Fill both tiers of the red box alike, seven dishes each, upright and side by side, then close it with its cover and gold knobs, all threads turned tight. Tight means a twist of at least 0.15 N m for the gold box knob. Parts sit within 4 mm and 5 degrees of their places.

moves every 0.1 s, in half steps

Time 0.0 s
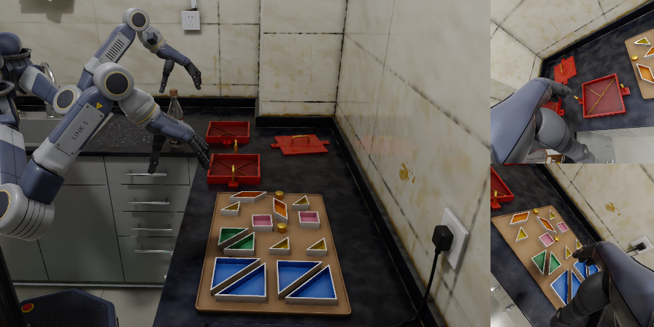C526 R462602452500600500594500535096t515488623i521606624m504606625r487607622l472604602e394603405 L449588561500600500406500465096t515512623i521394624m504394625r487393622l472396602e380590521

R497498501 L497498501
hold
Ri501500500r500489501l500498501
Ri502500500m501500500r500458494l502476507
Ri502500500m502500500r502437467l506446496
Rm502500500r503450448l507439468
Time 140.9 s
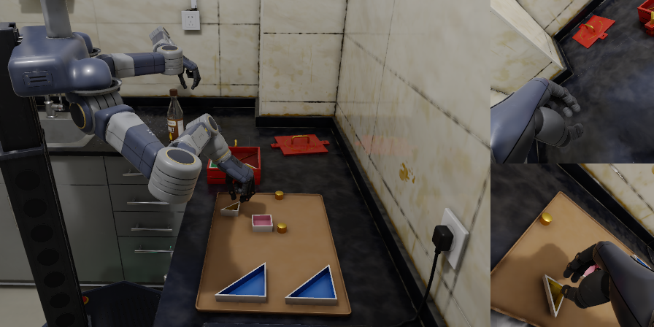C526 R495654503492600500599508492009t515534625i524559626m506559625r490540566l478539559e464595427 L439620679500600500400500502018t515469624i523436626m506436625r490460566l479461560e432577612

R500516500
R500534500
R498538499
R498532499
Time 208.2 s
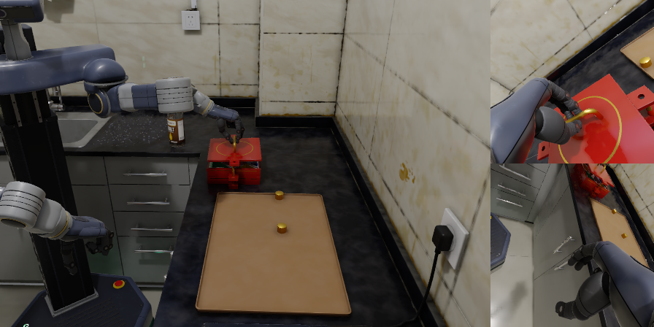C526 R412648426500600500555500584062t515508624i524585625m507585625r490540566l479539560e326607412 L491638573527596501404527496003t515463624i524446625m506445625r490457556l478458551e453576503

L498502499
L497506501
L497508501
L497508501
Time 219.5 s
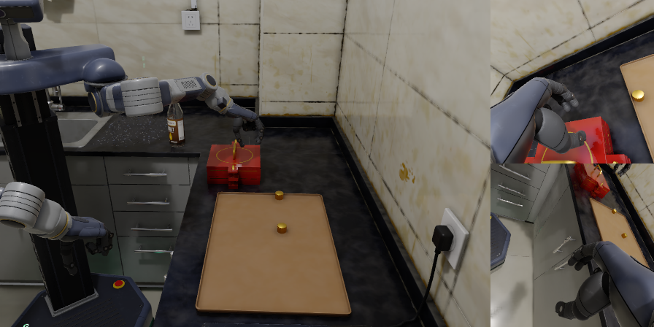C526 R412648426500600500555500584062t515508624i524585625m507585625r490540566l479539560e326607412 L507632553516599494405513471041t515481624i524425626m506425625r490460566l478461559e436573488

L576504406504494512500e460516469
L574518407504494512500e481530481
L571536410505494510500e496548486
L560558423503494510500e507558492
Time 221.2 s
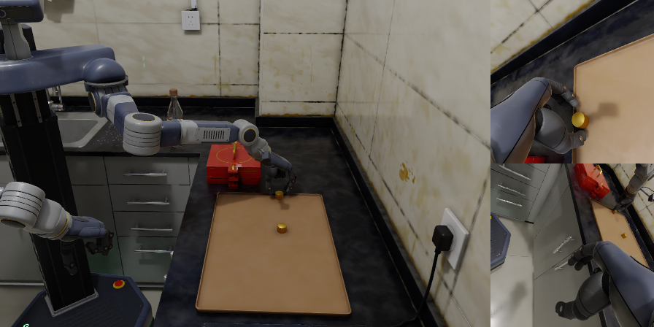C526 R412648426500600500555500584062t515508624i524585625m507585625r490540566l479539560e326607412 L528662526500600500406500465041t515481624i524425626m506425625r490460566l478461559e435596484

L498516499
L498508499
Lm501500501
hold
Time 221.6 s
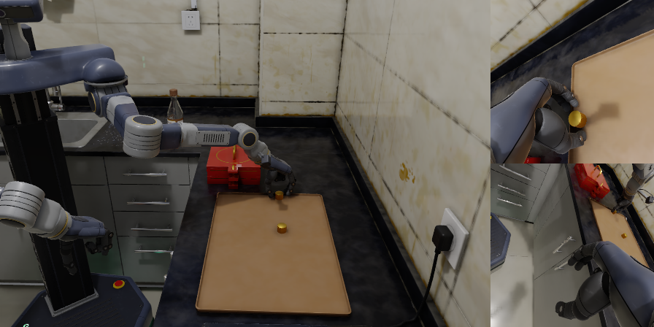C526 R412647426500600500555500584062t515508624i524585625m507585625r490540566l479539560e326607412 L528664526501600500406501465041t515481624i524425626m506425625r490460566l478461559e435598484

hold
L498506499t500495500i500506500m500504501
L498508499
L496508499t500495500i500506500m500504501
L494504498t500496500i500506500m500505500
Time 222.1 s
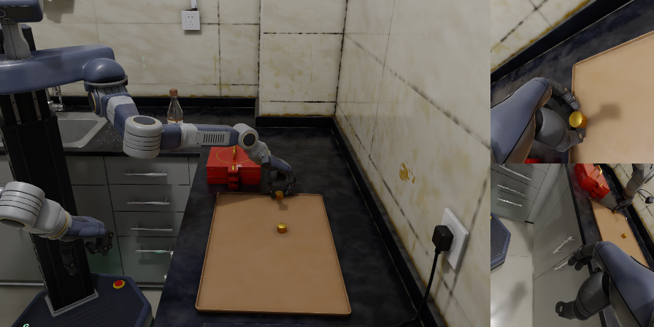C526 R412648426500600500555500584062t515508624i524585625m507585625r490540566l479539560e326607412 L528664526501600501406502465031t515476624i524432626m506428625r490460566l478461559e435598484

L494484498t500496500i500506500e504484501
L496458501499496504500t500496500i500506500m500505500e497474497
L494432504499474502500t500496500i500506500m500504500e490480492
L487420506498452499500t500496500i500506500m500504500
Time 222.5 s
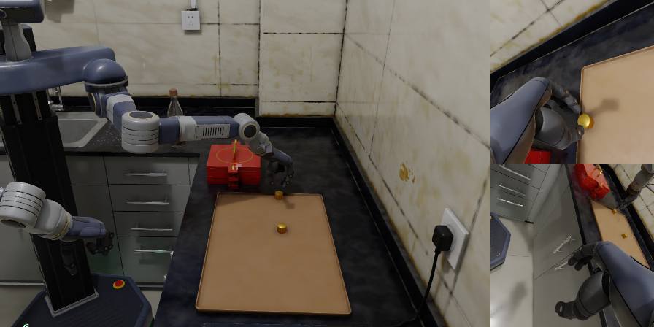C526 R412648426500600500555500584062t515508624i524585625m507585625r490540566l479539560e326608412 L527654526500600500411500454020t515471624i524439626m506434625r490460566l478461559e433594483

L480416510500436500500t500496500i500506500m500504500
L467420516500430500500t500496500i500506500m500504500
L451436528500428500500t500495500i500507500m500504500e489500494
L437452536500426500500t500495500m500505500e491498495
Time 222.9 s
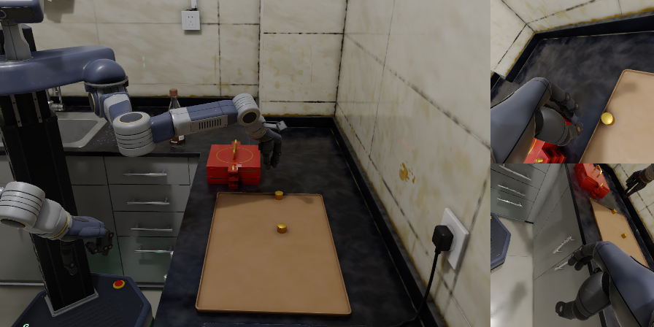C526 R412647426500600500555500584062t515508624i524585625m507585625r490540566l479539560e326607412 L519639530501600499446500416008t515466625i524447626m506439625r490460566l478461559e430594482

L428470539501426503500t500495500m500505500e496510499
L423484541501426503500t500495500m500505500e498512499
L422494543500426500500t500495500m500505500
L420500543499428502500t500495500m500505500
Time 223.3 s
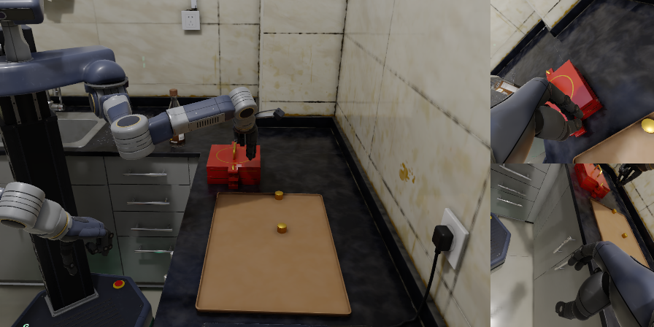C526 R412648426500600500555500584062t515508624i524585625m507585625r490540566l479539560e326608412 L503636539501600500499500400000t515460625i524449626m506446625r490460566l478461559e429596481

L423502541499430502500t500496500m500505500e514510509
L430506539499434502500t500495498i499503498m500501499e516506510
L448510529499450502500t500491497i498505498m500502498r500500498l501500498e516506510
L464512517499466502500t500492497r500500497e509506505
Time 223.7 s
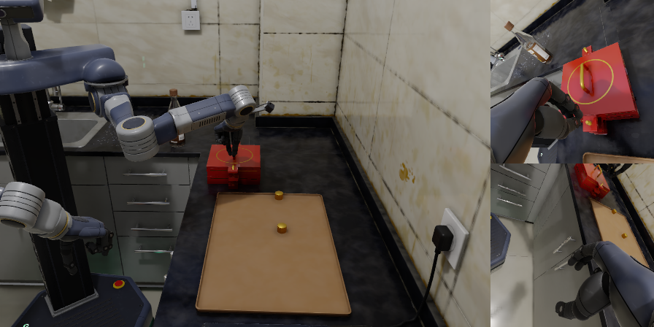C526 R412648426500600500555500584062t515508624i524585625m507585625r490540566l479539560e326607412 L490637546501600500540500408000t515457624i524449625m506448624r490460565l479461558e432598483

L482508509501482503500t501496499i499502499m500501500r500500497l501500497
Lt501497499r500500497
L497498501500500500500l500499498
L497498501r500499498
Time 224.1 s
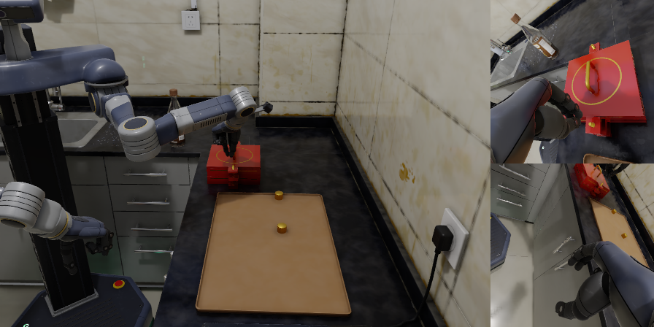C526 R412648426500600500555500584062t515508624i524585625m507585625r490540566l479539560e326607412 L488638547500600500545500410000t515457624i524449625m506448625r490460562l479460555e433598483

hold
L499498502
L502486501t500503500i500496500m500495500r500500501l500500501
L510476495500504500500t500515501i501486501m500489500r500500502l500500502
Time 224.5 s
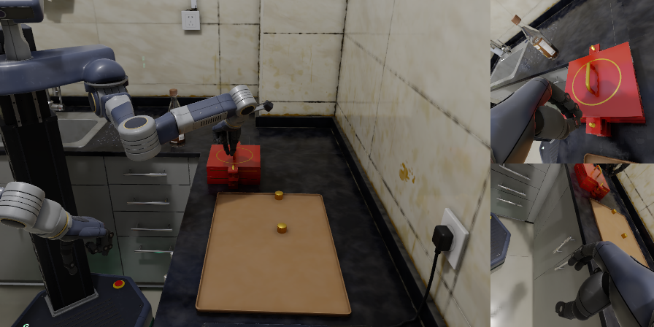C526 R412648426500600500555500584062t515508624i524585625m507585625r490540566l479539560e326607412 L489636546500600500544500410000t515459624i524447625m506445625r490459561l478460556e433598483

L537492479500512500500t500523500i501480500m500479500r500499504
L567514464500518500500t500520500i500480500l500500502e521500513
L584526457500524500500m500489500r500500502l500500502e529504520
L588528454498526499500i499495500r500501501e534506524
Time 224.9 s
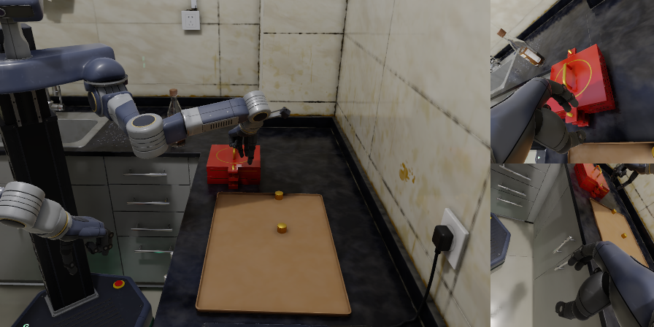C526 R412647426500600500555500584062t515508624i524585625m507585625r490540566l479539560e326607412 L504639538499600501530501405040t515480624i524425626m506426625r490459565l478460558e437598486

L588532454498526499500i500499500r500501501e537502527
L586534453499526497500l500501501e538508532
L580538457499524497500e540508537
L567546464498522499500l501501501
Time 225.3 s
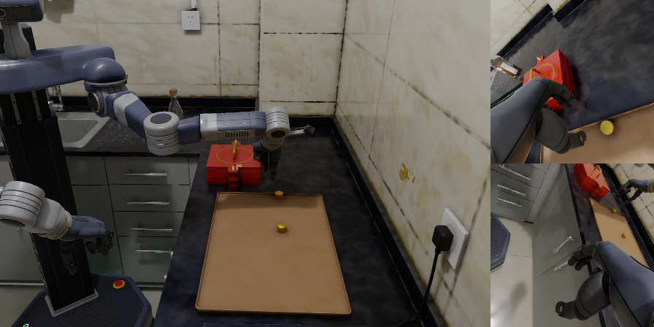C526 R412648426500600500555500584062t515508624i524585625m507585625r490540566l479539560e326607412 L522648528499600501512501401041t515481624i524425626m507425625r490460566l478461559e446599493

L546546476498518499500
L523536489499514497500
L506520496
hold
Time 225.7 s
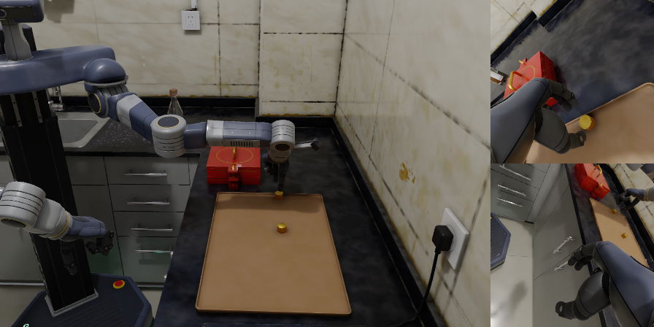C526 R412648426500600500555500584062t515508624i524585625m507585625r490540566l479539560e326607412 L527654525500600500504500400041t515481624i524425626m507425625r490460566l479461560e449602497

L497498501
hold
L497500501
L497516501
L497530503
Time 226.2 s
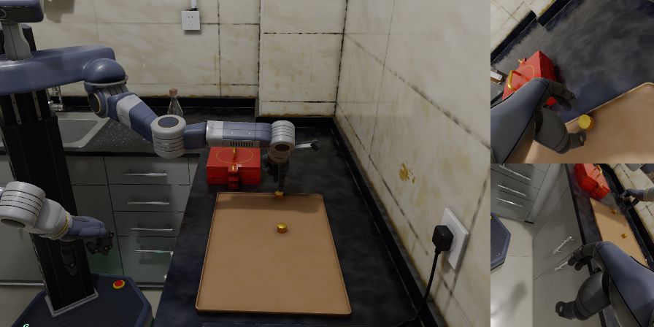C526 R412648426500600500555500584062t515508624i524585625m507585625r490540566l479539560e326607412 L527656525500600500504500400041t515481624i524425626m507425625r490460566l479461560e449603497

L499536504
L499532502
L497524501
L497516501
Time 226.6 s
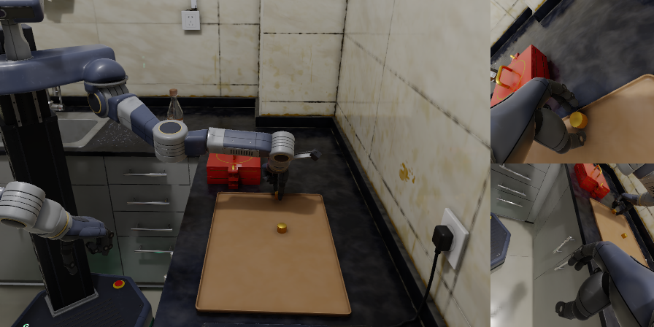C526 R412648426500600500555500584062t515508624i524585625m507585625r490540566l479539560e326607412 L528663526500600500504500400041t515481624i524425626m507425625r490460566l479461560e449607498

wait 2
L497498501
hold
Lt500496500i500505500m500504500
Lt500495500
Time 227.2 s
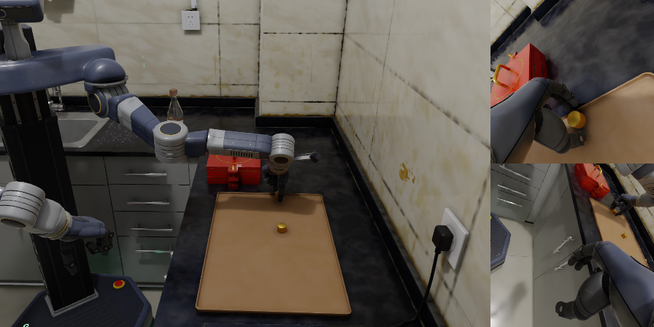C526 R412648426500600500555500584062t515508624i524585625m507585625r490540566l479539560e326607412 L528664526500600500504500400040t515481624i524426626m507426625r490460566l479461560e449607498

Lt500495500i500506500m500504500
Lt500496500i500506500m500504500
Lt500496500i500506500m500505500
Lt500496500i500500499m500499500
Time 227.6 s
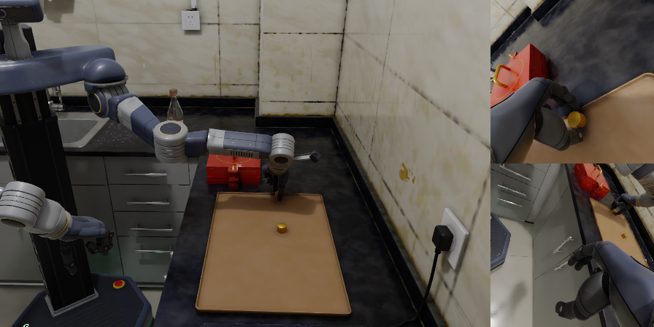C526 R412647426500600500555500584062t515508624i524585625m507585625r490540566l479539560e326607412 L528664526500600500504500400028t515475624i524433626m507431625r490460566l479461560e449607498

Lt500496500i500499499
L496500499t500496500
Lt500496500i500499500
Lt500496500
